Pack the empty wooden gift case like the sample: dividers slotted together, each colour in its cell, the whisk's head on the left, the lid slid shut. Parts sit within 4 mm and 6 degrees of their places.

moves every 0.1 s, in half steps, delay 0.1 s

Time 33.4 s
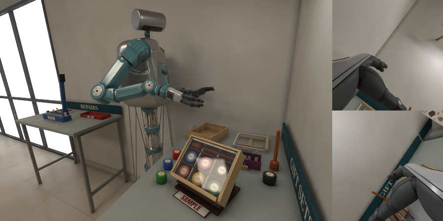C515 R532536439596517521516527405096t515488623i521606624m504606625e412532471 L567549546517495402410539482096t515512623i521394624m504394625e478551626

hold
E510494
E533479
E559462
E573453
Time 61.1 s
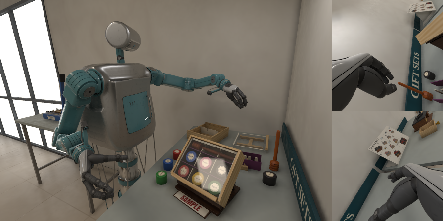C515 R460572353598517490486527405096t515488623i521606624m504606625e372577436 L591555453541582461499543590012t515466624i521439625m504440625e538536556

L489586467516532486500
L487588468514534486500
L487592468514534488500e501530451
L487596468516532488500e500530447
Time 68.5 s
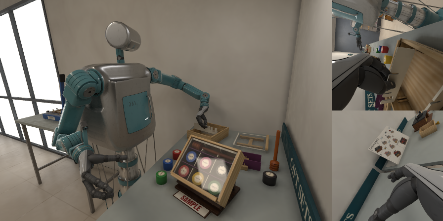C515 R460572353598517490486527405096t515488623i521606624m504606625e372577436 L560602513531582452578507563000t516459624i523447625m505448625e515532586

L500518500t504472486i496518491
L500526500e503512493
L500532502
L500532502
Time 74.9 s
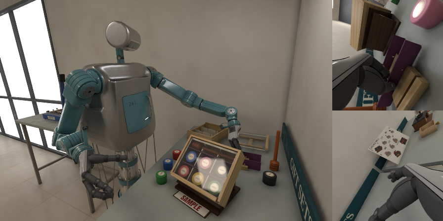C515 R460572353598517490486527405096t515488623i521606624m504606625e372577436 L589613445533587464555514582001t515462625i521446626m504447626e535555521

L500468500t502482492i499510495m501505497
L500448500t504472486i498516492m501508495
L499442508500496500500t504471485i498518491m501510495e513484545
L495450523500488500500i499519491m501511495e507488564
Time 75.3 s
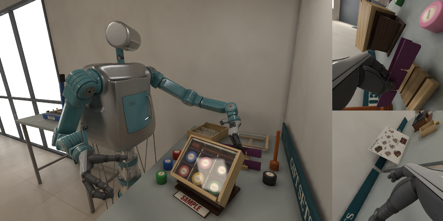C515 R460572353598517490486527405096t515488623i521606624m504606625e372577436 L589605445533587464555514583000t515459624i519447625m504447625e536554524

L490466542500478500500e496496583
L486478557498470500500t503473486e486498597
L483488565498466498500m499511494
L483490567500464498500
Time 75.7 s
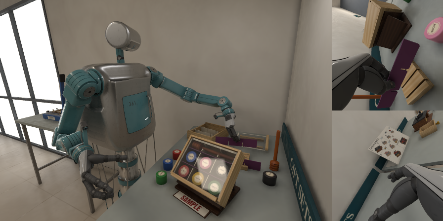C515 R460572353598517490486527405096t515488623i521606624m504606625e372577436 L587599455540587470539513591000t516459624i521447625m506447625e535552541

L483492567500462498500
L483492567498462500500
L481492565498462500500
L483490565500462500500
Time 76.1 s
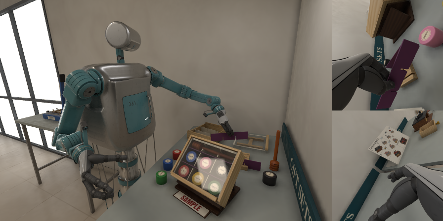C515 R460572353598517490486527405096t515488623i521606624m504606625e372577436 L584597469548586482513513598000t515459624i521447625m504448625e530549560

L483490567500462498500
L485492567500462498500
L485492567500462498500
L485492567500462498500
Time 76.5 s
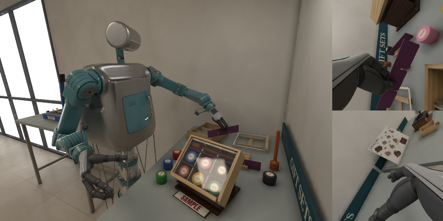C515 R460572353598517490486527405096t515488623i521606624m504606625e372577436 L580595484552585496486514598000t515459624i521447625m504448625e523546573

L486492569502462498500
L488492568502462500500
L487490566502462500500
L487492566502462498500
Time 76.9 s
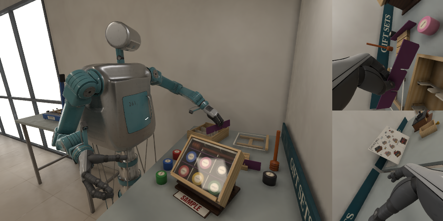C515 R460572353598517490486527405096t515488623i521606624m504606625e372577436 L577593499552585511460513591000t515459624i521447625m504448625e516543581

L487496561500464498500
L489504550500470498500
L493512535502480500500
L497516519502490500500
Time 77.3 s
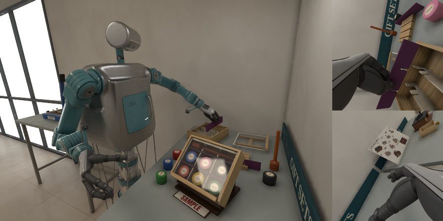C515 R459572353598517490486527405096t515488623i521606624m504606625e372577436 L574593511549584522440514579000t515459624i521447625m504448625e512539586

L499514506500496500500
hold
hold
hold
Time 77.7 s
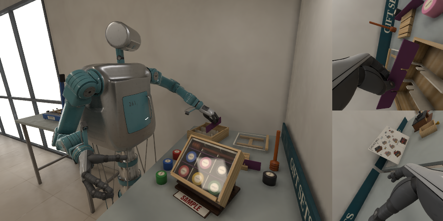C515 R460572353598517490486527405096t515488623i521606624m504606625e372577436 L574595513548584524438514577000t515459624i521447625m504448625e511540586

L500502500503504504500
L500502500505506505500
L502504500505508505500
L502504500505508505500t502473487
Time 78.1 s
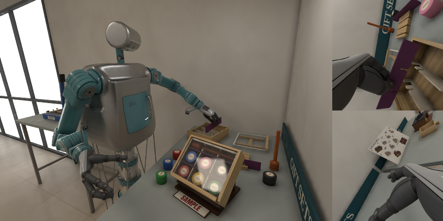C515 R460572353598517490486527405096t515488623i521606624m504606625e372577436 L574595513547585525440510579000t515459624i521447625m504448625e511539586

L500508500
L500514500
L498520500
L498520500
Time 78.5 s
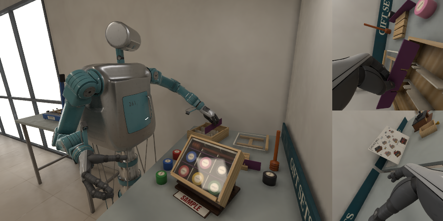C515 R460572353598517490486527405096t515488623i521606624m504606625e372577436 L574598513546585525442508581000t515459624i521447625m504448625e512539586

L495514497
L495508495
L495504497498500502500
L500504498497500505500
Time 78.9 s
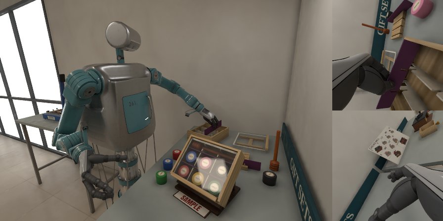C515 R460572353598517490486527405096t515488623i521606624m504606625e372577436 L573601512546585525442508581000t515459624i521447625m504448625e511542585

L502508502495500507500
L502512502493500507500
L502516502
L500520502
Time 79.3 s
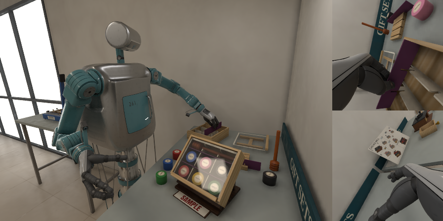C515 R460572353598517490486527405096t515488623i521606624m504606625e372577436 L574603512542588521441509581000t515459624i521447625m504448625e511541586

L500528502
L500530500
L500532500
L500532500
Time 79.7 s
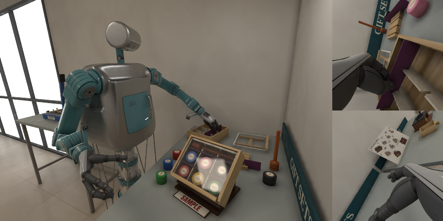C515 R460572353598517490486527405096t515488623i521606624m504606625e372577436 L574608513542588521441509581000t515459624i521447625m504448625e510544585

L500530500
L500522500
L500512500
L500504500
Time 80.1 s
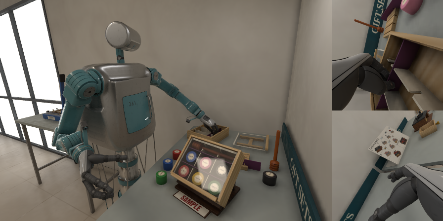C515 R460572353598517490486527405096t515488623i521606624m504606625e372577436 L574614513542588521441508581000t515459624i521447625m504448625e508549583

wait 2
Lt501486495i500510496m500505497
Lt501500500i500501500m500501500
Lt500501500i500499500m500499500
Lt500501500i499498500m500498500
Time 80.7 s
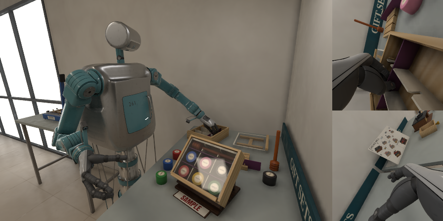C515 R459572353598517490486527405096t515488623i521606624m504606625e372577436 L574614513542588521441509581000t515461624i521446625m504447625e508549583

Lt500501500i500498500m500497500
Lt500502500i500497500m500497500
Lt500505500i500495500m500494500
hold
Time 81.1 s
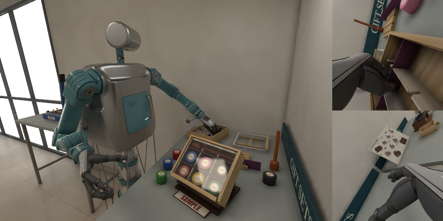C515 R460572353598517490486527405096t515488623i521606624m504606625e372577436 L574614513542588521441509581004t515463624i521444625m504444625e508549583

Lt500503500i500497500
hold
L500494500
L500482500
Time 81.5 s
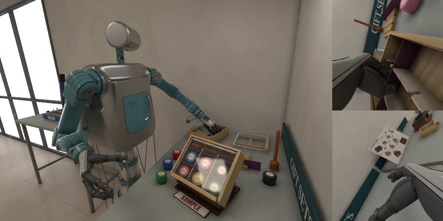C515 R460572353598517490486527405096t515488623i521606624m504606625e372577436 L574614513542588521441509581012t515466624i521440625m504440625e508549583

L500464500
L500444500
L501432490500504500500
L502426475500510500500
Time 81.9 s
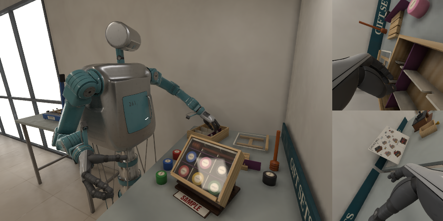C515 R460572353598517490486527405096t515488623i521606624m504606625e372577436 L574605512542588521442509581012t515466624i521440625m504440625e510544585

L504428455500520500500
L505430435498528500500
L505438421498534500500
L506446414498538500500
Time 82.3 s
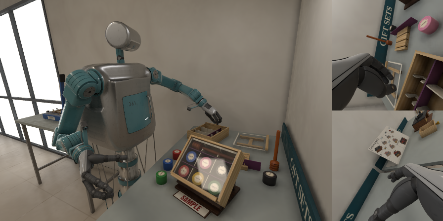C515 R460572353598517490486527405096t515488623i521606624m504606625e372577436 L575590501545588513455509589012t515466624i521440625m504440625e515539584

L505458412498538500500
L505472412498538498500
L505486412498538498500
L508494414498538500500
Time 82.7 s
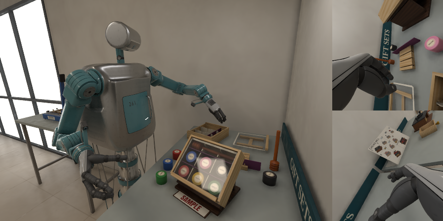C515 R460572353598517490486527405096t515488623i521606624m504606625e372577436 L576582482547588500482510598012t515466624i521440625m504440625e522544574

L508498414498536500500
L508502414498536498500
L508508414498538498500
L508512414498538500500
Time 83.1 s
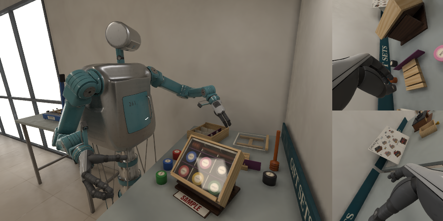C515 R460572353598517490486527405096t515488623i521606624m504606625e372577436 L577582463545588486508511599012t515466624i521440625m504440625e530549560

L508524414498538500500
L508538414498538498500
L508550414498536498500
L508560416498536498500
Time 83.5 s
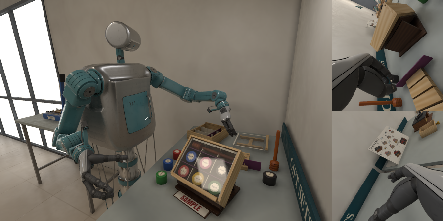C515 R460572353598517490486527405096t515488623i521606624m504606625e372577436 L579588444539588473535513593012t515466624i521440625m504440625e535552542

L506564428498532498500
L506562445498524498500
L505552467500514498500
L502536488
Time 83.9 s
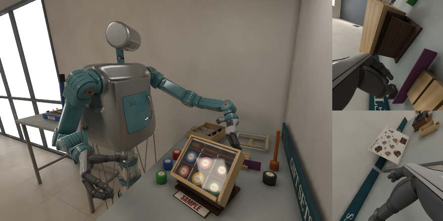C515 R460573353598517490486527405096t515488623i521606624m504606625e372577436 L580601430533587464554514583012t515466624i521440625m504440625e535555522

L500520498
L500508502500500500500
hold
hold
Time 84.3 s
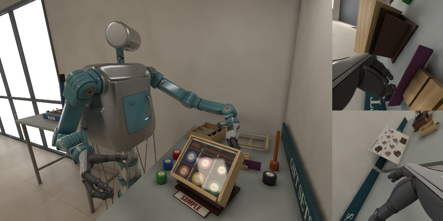C515 R460572353598517490486527405096t515488623i521606624m504606625e372577436 L580605429533587464555514582012t515466624i521440625m504440625e534556517

L500500500
L500502500
L500512500
L500522500
L500532500
L500538500
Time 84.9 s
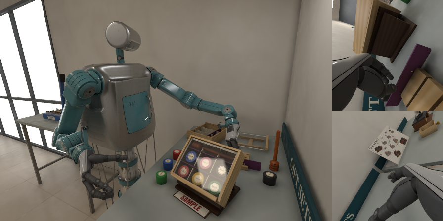C515 R460572353598517490486527405096t515488623i521606624m504606625e372577436 L580607429533587464555514582012t515466624i521440625m504440625e533557516

L500532500
L500520500
L500508500
hold
